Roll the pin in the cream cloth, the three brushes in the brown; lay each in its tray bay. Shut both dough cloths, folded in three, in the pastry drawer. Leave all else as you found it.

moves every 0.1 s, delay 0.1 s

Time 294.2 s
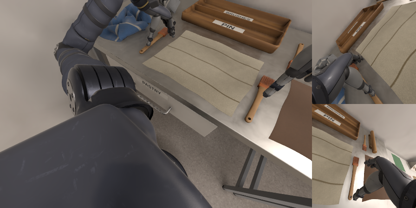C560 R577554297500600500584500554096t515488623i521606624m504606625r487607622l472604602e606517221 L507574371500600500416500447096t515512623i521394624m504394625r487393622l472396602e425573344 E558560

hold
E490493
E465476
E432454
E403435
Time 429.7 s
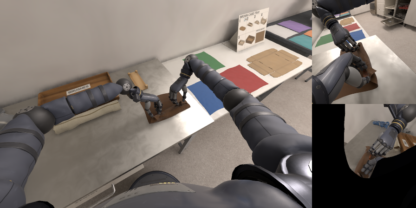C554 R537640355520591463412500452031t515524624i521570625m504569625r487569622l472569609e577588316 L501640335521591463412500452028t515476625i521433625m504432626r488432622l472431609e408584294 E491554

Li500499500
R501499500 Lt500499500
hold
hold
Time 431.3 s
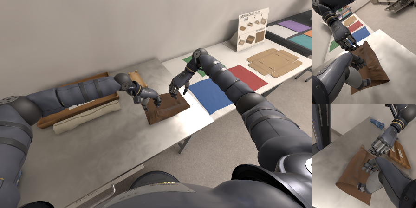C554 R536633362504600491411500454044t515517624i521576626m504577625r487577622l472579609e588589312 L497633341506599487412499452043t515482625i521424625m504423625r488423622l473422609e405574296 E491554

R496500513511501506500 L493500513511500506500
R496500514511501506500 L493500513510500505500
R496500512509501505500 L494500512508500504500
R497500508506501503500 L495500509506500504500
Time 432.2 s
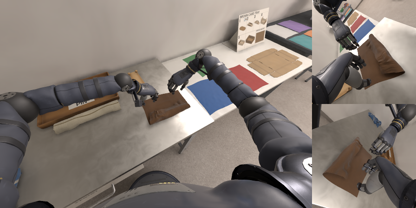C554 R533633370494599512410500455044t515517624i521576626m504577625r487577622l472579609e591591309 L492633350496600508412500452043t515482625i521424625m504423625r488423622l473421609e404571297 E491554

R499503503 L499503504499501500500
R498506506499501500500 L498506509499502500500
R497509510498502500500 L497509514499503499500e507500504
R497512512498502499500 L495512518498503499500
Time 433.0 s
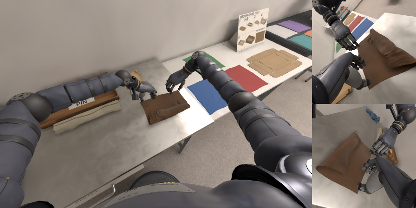C554 R531641378496600507409499459044t515517624i521576626m504577625r487577622l472579609e582590314 L490641360498600503409499459043t515482625i521424625m504423625r488423622l473421609e410574299 E491554

L498503505
R500500501
hold
L500500500
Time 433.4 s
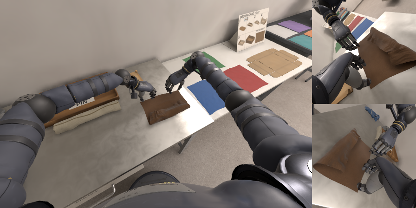C554 R531642379496600507408499461044t515517624i521576626m504577625r487577622l472579609e579589315 L489642362499600503408500460043t515482625i521424625m504423625r488423622l473421609e412576300 E491554

hold
R500502500 L500502501
R500503500 L500503501
R500505501 L500504501
R500506501 L499506501
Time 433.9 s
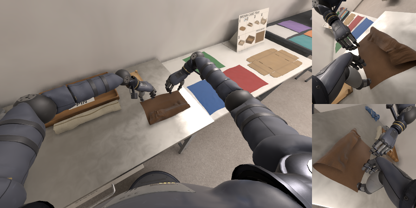C554 R531643379496600507408499460044t515517624i521576626m504577625r487577622l472579609e578589315 L489643363498600503408500460043t515482625i521424625m504423625r488423622l473421609e412576300 E491554

R500506501 L499507501
R500507501499500500500 L500507501
R500507501 L500506501
R500506501 L500506502
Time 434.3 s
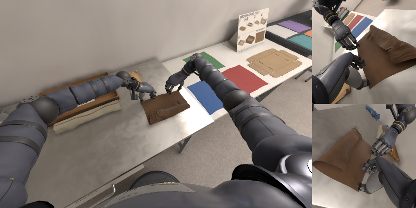C554 R531646380496600506408499461044t515517624i521576626m504577625r487577622l472579609e576589316 L489646363499600503408500460043t515482625i521424625m504423625r488423622l473421609e413578299 E491554

R500505501 L500505501
R500503501 L500504500
R500501500
hold
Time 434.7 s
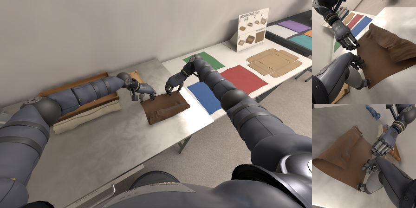C554 R531648380496600506408499460044t515517624i521576626m504577625r487577622l472579609e575589316 L489648364498600503408500460043t515482625i521424625m504423625r488423622l473421609e414580299 E491554

L500500500
R500500500
hold
R500502500 L500502500
R500503500 L500504500
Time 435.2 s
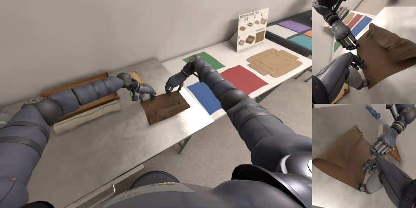C554 R531648380496600506408499461044t515517624i521576626m504577625r487577622l472579609e575589316 L489648364498600503408500460043t515482625i521424625m504423625r488423622l473421609e414580299 E491554

R500504500 L500505500
R500504500 L499506500
R500505500 L499507500500500501500
Li500499500
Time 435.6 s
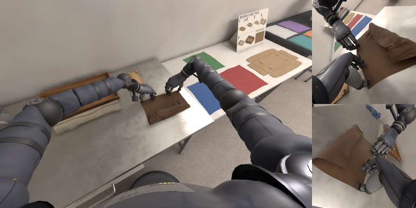C554 R531649381496600506408499461044t515517624i521576625m504577625r487577622l472579609e574590317 L489649365499600503408500460043t515482625i521424625m504423625r488423622l473421609e415581300 E491554

R500505501
hold
Lt500500499
L499506500i500498500
Li500498501
hold
R500506500 Lm501500500
Lt500500501i500497501
Ri499501500
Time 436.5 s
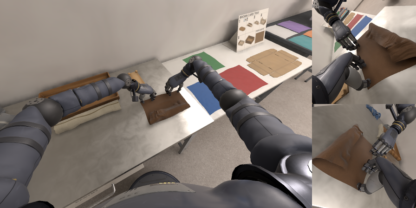C554 R531649381496600506408499461044t515517624i521576625m504577625r487577622l472579609e574589317 L489649365499600504408501460043t515483624i521425625m504424625r488423622l473421609e415581300 E491554

Rt500501501
Lm499500500
Li501496500
R500506501499499500500t500505500i500496500m500496500r500495500l501496500 Lt500495500i501504500m500504500r500505500l500503500
R499506500t500506499i501495500l501495500 L500507501i500505500m500505500l500504500
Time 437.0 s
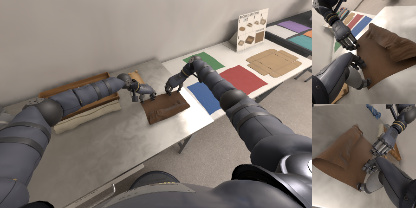C554 R531649381497600507408500461044t515517625i520577625m504576625r487577622l472579609e574590317 L489649365499600504408501460043t515482625i521424626m504424625r488424622l473422609e415581300 E491554

Rt500506499m500496500r500494500l500495500 L501507501t500494500m500505500r500505500l500504500
R498505499t500506500i500495500m500496500r500494500l500495500 L501506501t500494500i500506500m500505500r500505500l500504500
R498505499m500496500r500494500l500495500 L501506501i500506500m500505500r500505500l500504500
R498505499t500503500i500495500m500496500r500494500l500495500 L501507501t501494500i500506500m500505500r500505500l500505500
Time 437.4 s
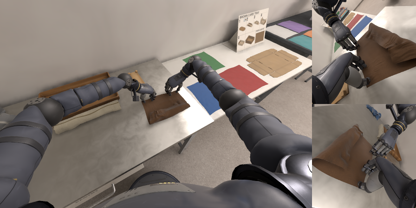C554 R530649381496600506408499460033t514523624i521571625m504571625r487569622l472572609e573589317 L490649365499600503408500460032t514478625i521430626m504430625r488431622l472427609e416581300 E491554

R497506498t501505500i500495500m500496500r500494500l500495500 L501507501t501494500i500506500m500505500r500505500l500505500
Rt501505500i500495500m500496500r500494500l500495500 L501506502t501494500i500506500m500505500r500505500l500505500
R498506499t501505500i500495500m500496500r500494500l500495500 L501506502t500493499i500506500m500505500r500505500l500505500
R498506499t501505500i500495500m500496500r500494500l500495500 L501506501t500493499i500506499m500505500r500506500l500505500
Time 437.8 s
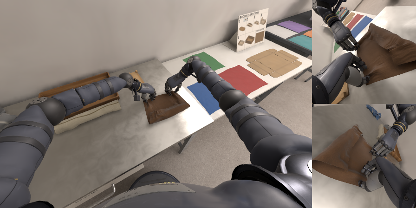C554 R529649380496600506408499460024t514527624i521566625m504566625r487561622l472566609e573590317 L491649366499600503408500460021t515472625i521436626m504437625r488437622l472433609e417581301 E491554

R498505499t501505500i500495500m500496500r500494500l500495500 L501506501t500494500i500506500m500505500r500506500l500506500
R498505499t501505500i500494500m500496500r500494500l500495500 L500506501t500496500i500506500m500505500r500506500l500506500
R498505499t500505500i500494500m500495500r500494499l500495500 L500506501t500496500i500505500m500505500r500506500l500506500
R498505499t500505500i500494500m500495500r500494499l500495500 L500506501t500494500i500507500m500505500r500506500l500506500
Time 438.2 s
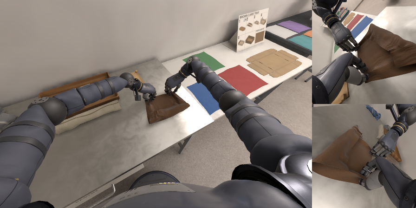C554 R528649380496600506408499460013t515532624i521560626m504561625r487554622l472560609e573590317 L492649366499600503408500460009t515466625i521442626m504443625r488444622l472440609e418581301 E491554

R499505499t500505500i500494500m500495500r500494500l500494500 L500507501i500501500m500505500r500506500l500506500
R499505499t500505500i500493500m500495500l500494500 L501507501t500495500m500505500r500506500l501506500
R499505499t500505500i501493499m500495500l501494500 L500507501t500494500m500505500l501506500
Rt500506500i501492498m500495500 L500507501t500493500m500506500
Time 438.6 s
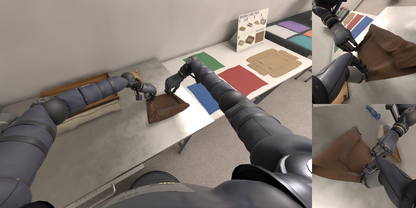C554 R527649379496600506408499460001t515538625i521553626m504555625r487547622l472552609e573591317 L493649366499600503408500460000t515462625i521445626m504448626r487451622l472448610e419581301 E491554

Rt500506500m500495500 Lt500492499
R501506501t500502499m500494499l500499500 Lt500491497i500504499m500503498
Rt501505499i499496499m500498499 Lt502480492i500511496m501506496
Rt502516494i498490496m501495497 Lt503471486i499516494m501508495
